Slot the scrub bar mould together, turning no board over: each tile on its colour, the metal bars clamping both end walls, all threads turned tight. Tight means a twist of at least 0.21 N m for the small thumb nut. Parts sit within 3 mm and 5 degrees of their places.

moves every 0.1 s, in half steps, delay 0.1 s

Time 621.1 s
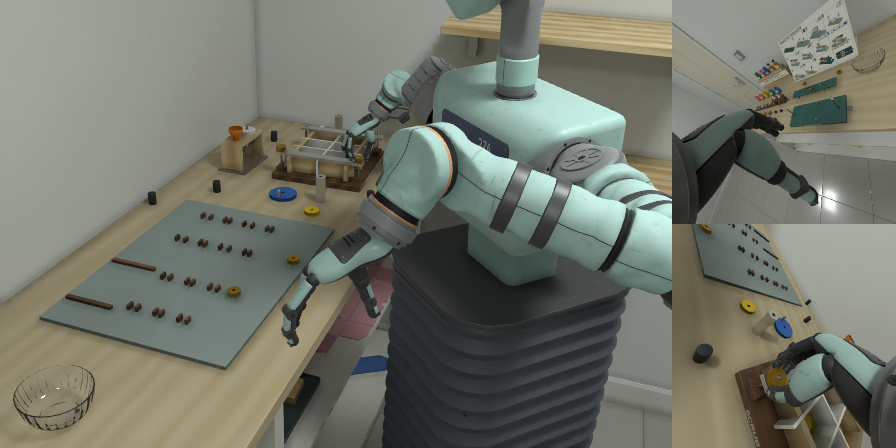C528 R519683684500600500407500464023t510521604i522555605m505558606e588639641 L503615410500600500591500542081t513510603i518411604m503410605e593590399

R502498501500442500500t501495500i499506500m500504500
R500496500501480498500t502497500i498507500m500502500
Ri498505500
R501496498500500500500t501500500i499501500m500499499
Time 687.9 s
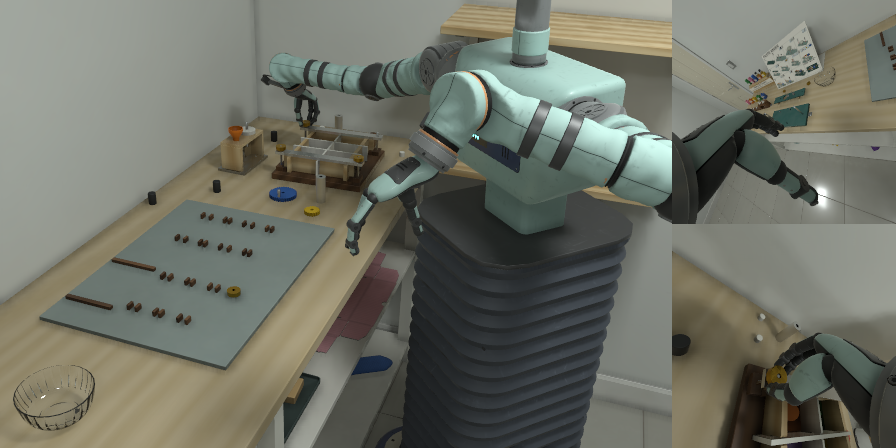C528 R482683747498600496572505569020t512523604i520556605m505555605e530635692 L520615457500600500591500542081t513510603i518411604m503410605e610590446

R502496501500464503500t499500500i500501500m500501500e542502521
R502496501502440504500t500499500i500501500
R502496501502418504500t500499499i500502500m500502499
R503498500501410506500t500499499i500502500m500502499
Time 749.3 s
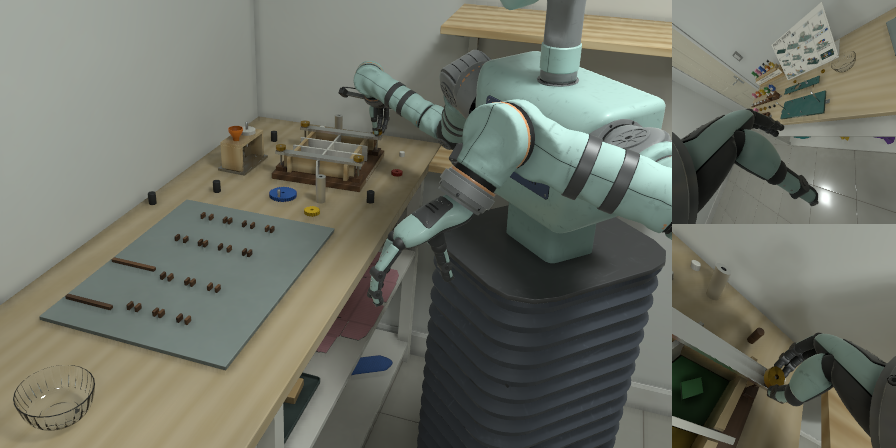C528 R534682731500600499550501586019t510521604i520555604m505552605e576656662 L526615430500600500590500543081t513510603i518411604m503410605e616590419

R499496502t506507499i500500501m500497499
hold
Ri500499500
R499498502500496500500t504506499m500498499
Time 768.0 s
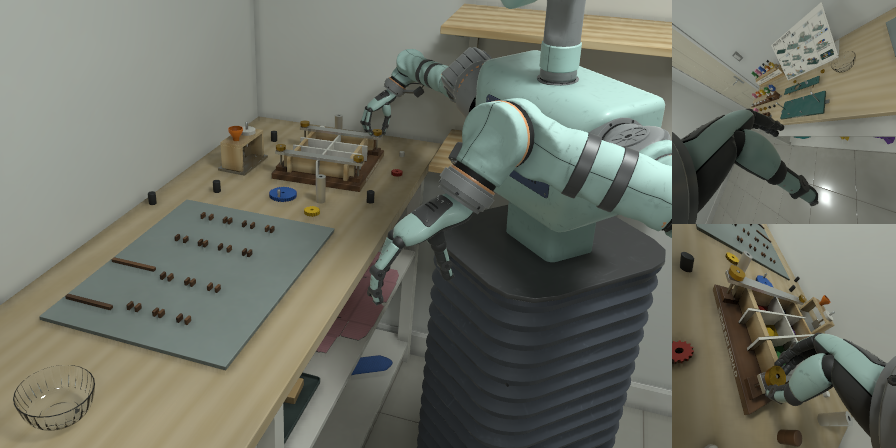C528 R533683731502600498400502490021t511522604i520557605m505555605e591635672 L526615430500600500590500543081t513510603i518411604m503410605e616590419

R500496497502606501500t505524491
R497496495502604501500t505523492i498488497m499489496e556504473
R497496495503604500500t505521493i498489497e522522479
R497496497501606498500t506519494i498490497m500491497
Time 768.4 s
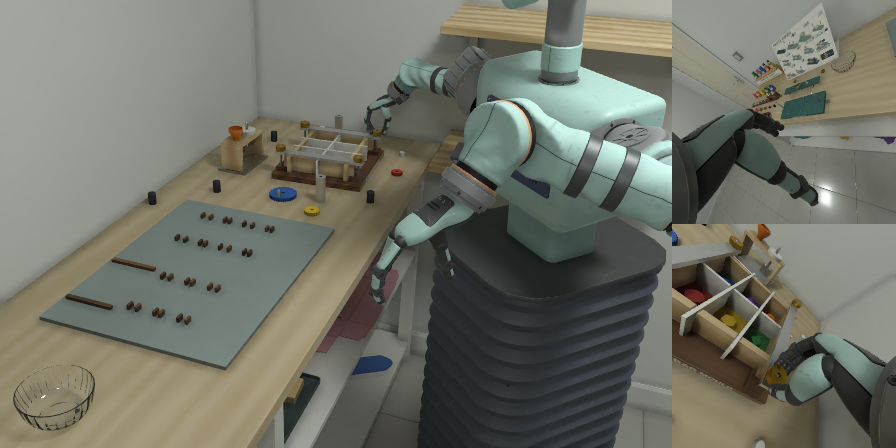C528 R534683731501600498424502565018t510524604i520556605m504554605e603637666 L527614430500600500590500543081t513510603i518411604m503410605e616590419

R497496497501608498500t506516495i499492498m501493497
R497496497501608498500t505513496i499494498m501494498e452530505
R496496499501608498500t504511497i499495498m500495498
R496496499503606497500t504510498i499495499m500496499
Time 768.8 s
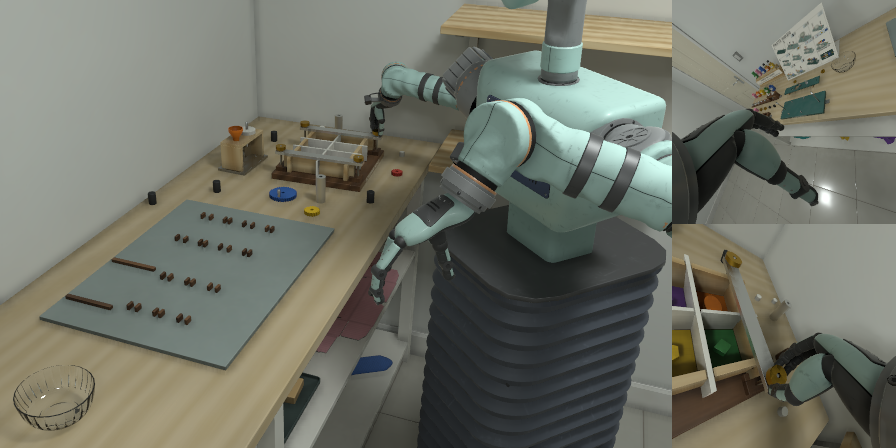C528 R534683731500600497495503600019t510524604i520556605m505555605e595643666 L527614430500600500590500543081t513510603i518411604m503410605e616590419

R496494499504604495500
R496494502501594496500t505513497i499493499m500494498
R496496502501578496500
R497496500501546496500t505512497i500495498m500495498
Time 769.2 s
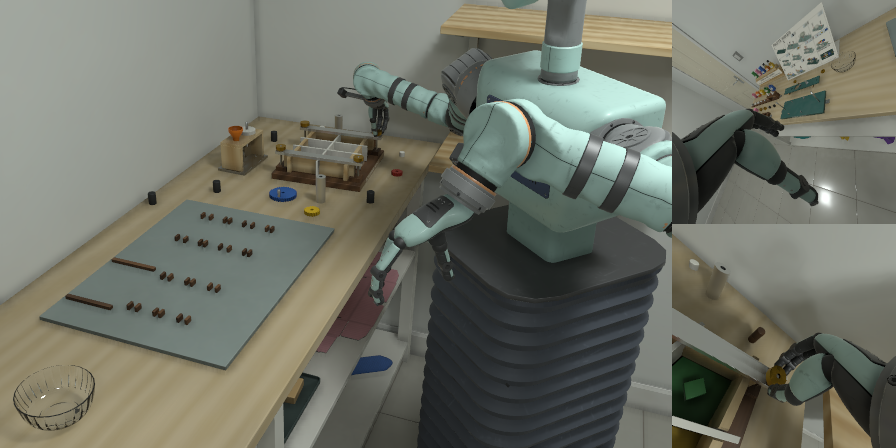C528 R534683730499600498564502577020t510523604i519556605m505555605e574650666 L526615430500600500590500543081t513510603i518411604m503410605e616590419

R497496500500516497500t505510497i500496498m500496498
Rt505508498i500496499m500496499
Rm500495498
R500498500500500500500t505512497i499493499m500493498
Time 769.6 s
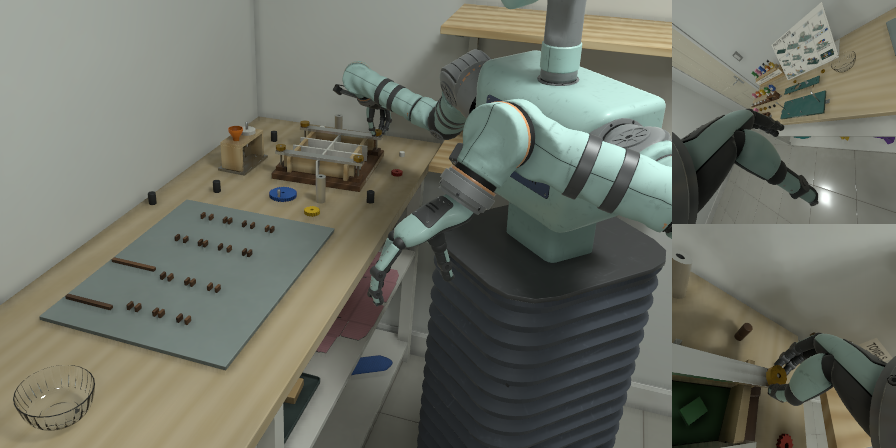C528 R533683730500600499574501568020t510523604i520556605m505555605e571651666 L526615430500600500590500543081t513510603i518411604m503410605e616590419

Rt505513497i499493498m500493497
hold
hold
R499496502498484499500t504511497i499494498m500495498
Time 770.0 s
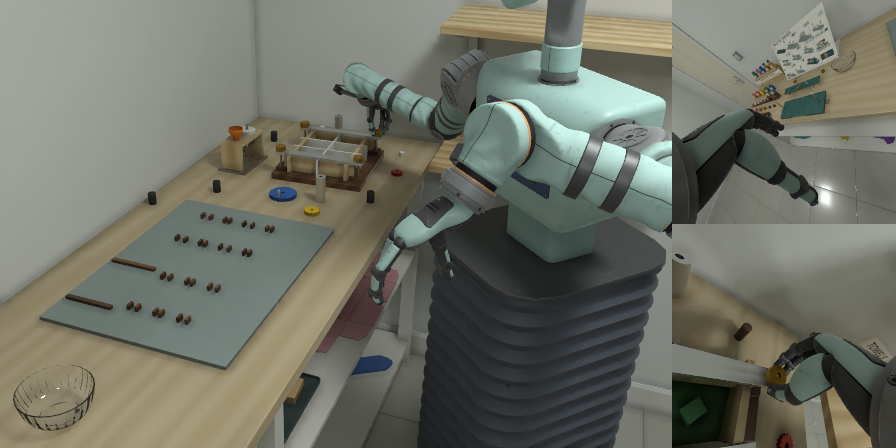C528 R534683730500600499574501568019t511523604i520556605m506555605e571651665 L526615430500600500590500543081t513510603i518411604m503410605e616590419

R496494502498462499500t502505499i500498499m500498499
R497494503499438502500t499500500i500501500m500501500
R499496502499416502500t500499500m500501500
R500496500499408502500t500498500i500502500m500501500
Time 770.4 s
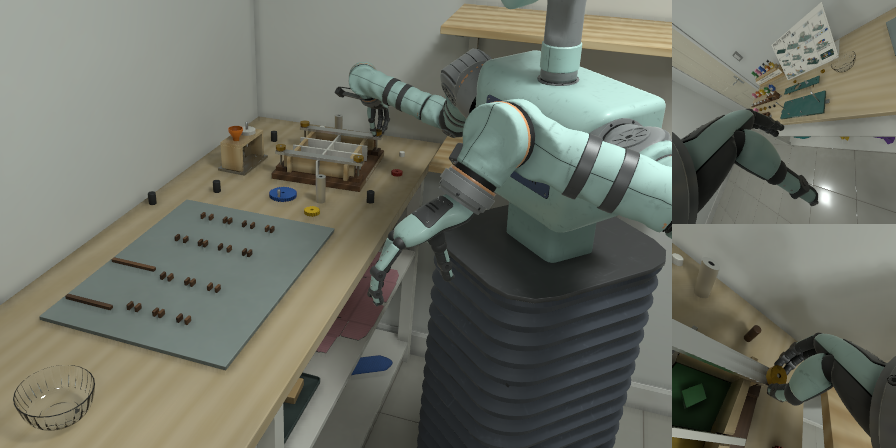C528 R533683730500600499546501589022t511522604i520557605m505556605e586646667 L526615430500600500590500543081t513510603i518411604m503410605e616590419

R500496500499406502500t500498500i500502500m500502500
R500496500499406502500t500497500i500503500m500503500
R500496500499406504500
R500498500499406504500i500501500
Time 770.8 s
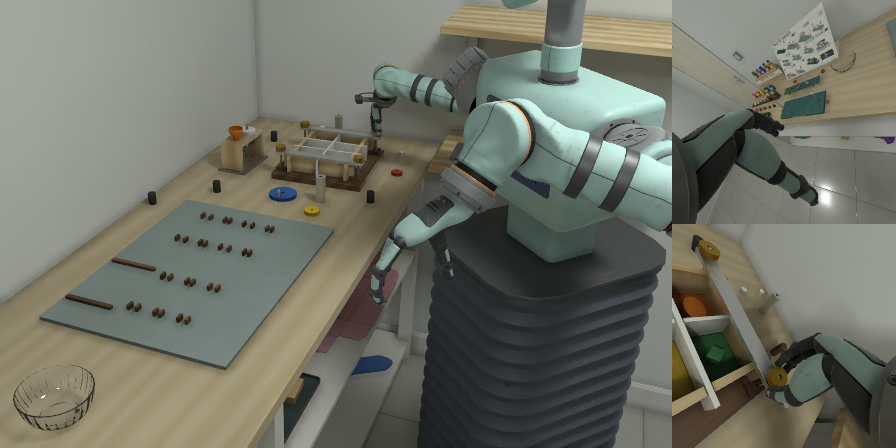C528 R533683730502600498475502597027t511520604i520560605m505559605e601639666 L526615430500600500590500543081t513510603i518411604m503410605e616590419

R503498500497408503500t501499500m500501500
R504498501497408503500t502499500e503486505
R502498501497408503500
R499498502500408503500
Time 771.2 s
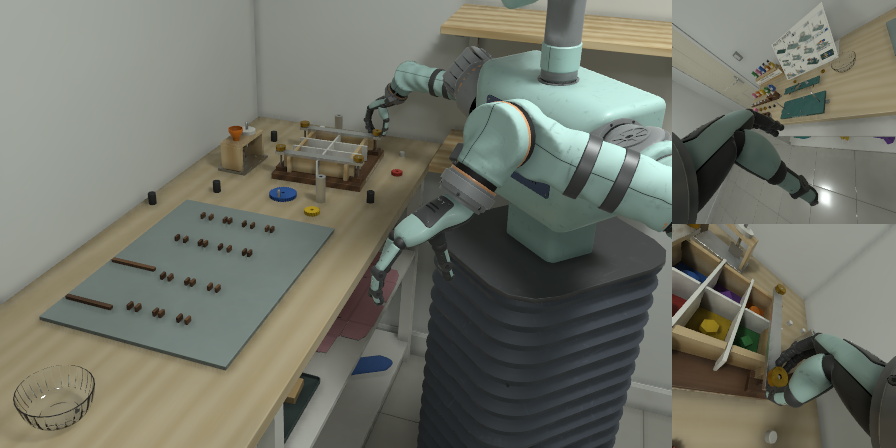C528 R534683730501600498418502558029t512519604i520561605m505560605e602635667 L526615430500600500590500543081t513510603i518411604m503410605e616590419

R499496502500406503500
R500496500499406502500
R498496499499408502500
R498496499502418501500
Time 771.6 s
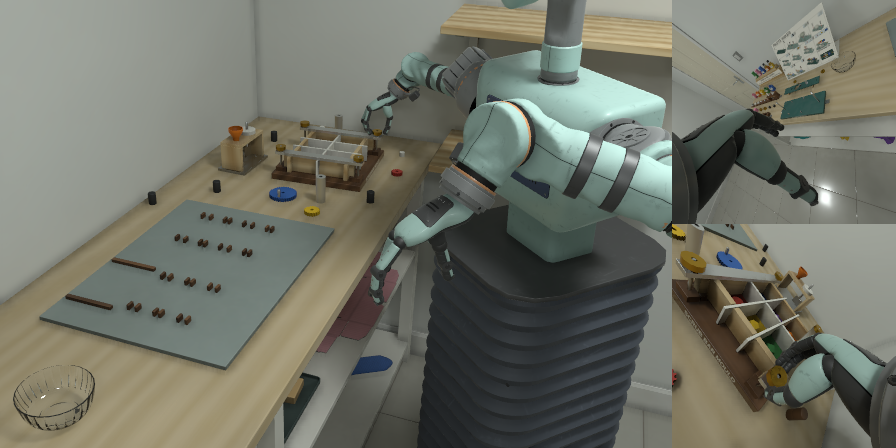C528 R534683731501600498400501490030t512518604i520561605m505560605e586633674 L526615430500600500590500543081t513510603i518411604m503410605e616590419

R498496499502434501500
R500496497500462500500
R501494498500486497500
hold
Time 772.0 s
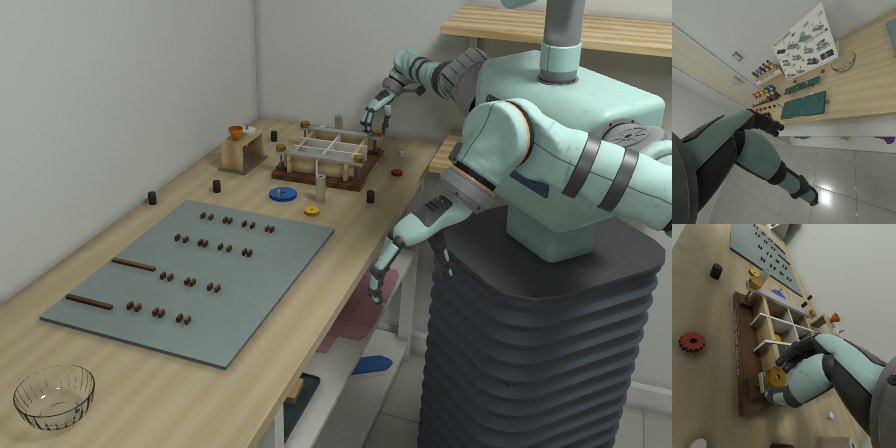C528 R533683731499600498412499452030t512518604i520561605m505561605e570627677 L526615430500600500590500543081t513510603i518411604m503410605e616590419

hold
R501498498500504500500t500503500i500498500m500497500
R501498498500508500500t500505500i500496500m500495500
R500498500501520498500t500505500i500496500m500495500
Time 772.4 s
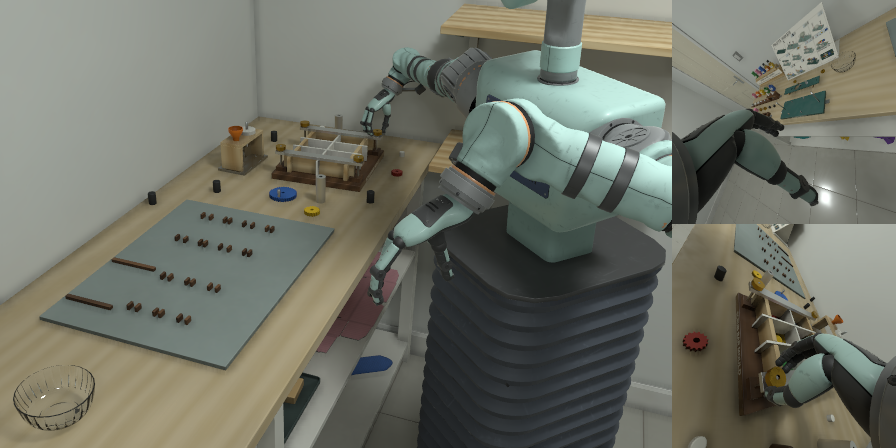C528 R533683731500600498412499453028t513519604i520560605m505559605e572628677 L526615430500600500590500543081t513510603i518411604m503410605e616590419

R500498500501536498500t500499500i500496500m500496500
R501496498500566500500t501505499i500499500m500499499
R503496497500594500500t502515496i499496498m500495497e613536463
R503496497501604498500t503525492i499491497m499491496
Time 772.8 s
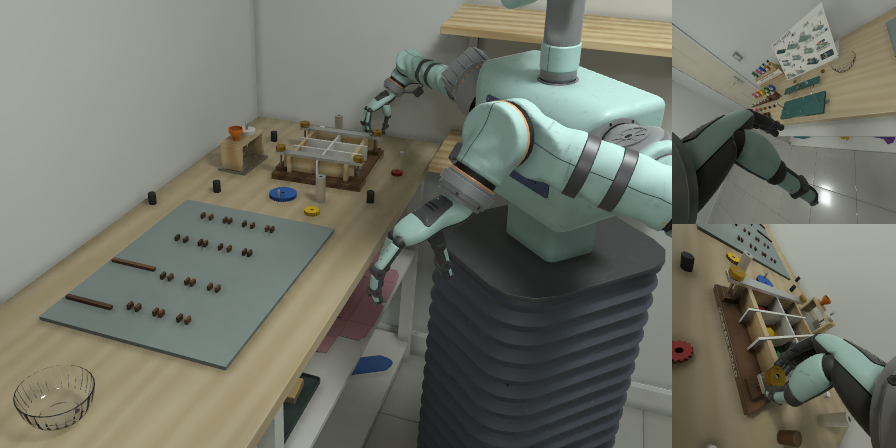C528 R533683731502600498400502491023t512520605i520556605m505555605e592634672 L526615430500600500590500543081t513510603i518411604m503410605e616590419

R500496497503606500500t504528489i498488496m499487494
R498496496502604501500t504528489i498487496m499486494e554508472
R498496496502604501500t505528489i498486496e522522479
R497494497503606500500t506526490m500487495
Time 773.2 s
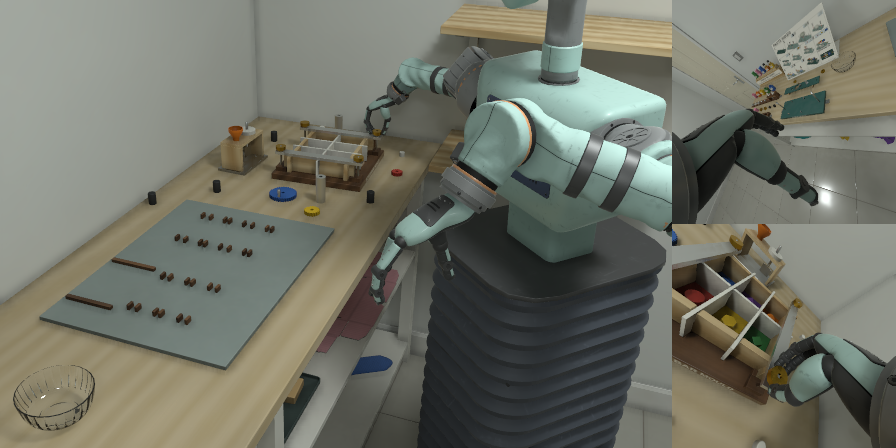C528 R533683731501600497424503565019t510524604i520556605m504554604e604636666 L527614430500600500590500543081t513510603i518411604m503410605e616590419

R497494497501606498500t506524491i498487496m501488495
R498496499501606498500t506521493i498490497m501490497e451530506
R497496500503606497500t506517495i498492498m501492497
R496494499501606496500t506515496i498493498m500493497
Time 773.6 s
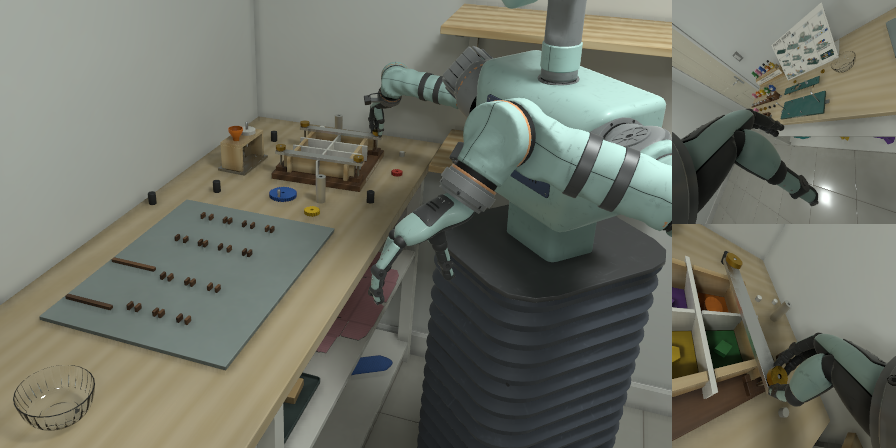C528 R533683731500600498495502600019t509524604i521555605m505555605e595642667 L526614430500600500590500543081t513510603i518411604m503410605e616590419

R497496500501606496500t506512497i498494499m500494498
R497496500501596496500t506510497i499495498m500495498
R497494497501578496500
R497494497500546497500m500494498
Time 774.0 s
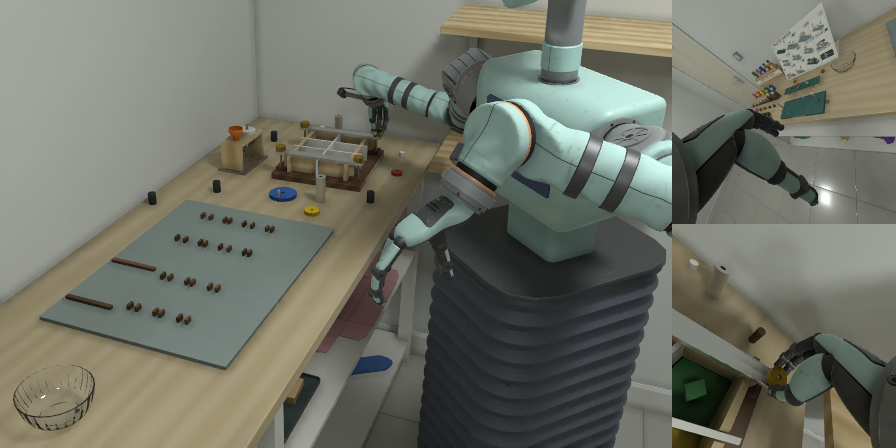C528 R533683731500600499564501577020t510523604i520556605m505555605e575649666 L526615430500600500590500543081t513510603i518411604m503410605e616590419

Rt506514497i498491498m500491497
Rt506519494i498488497m499488495
Rt506521493i498487496m499487494
R501496498500500500500t505520493m500488495
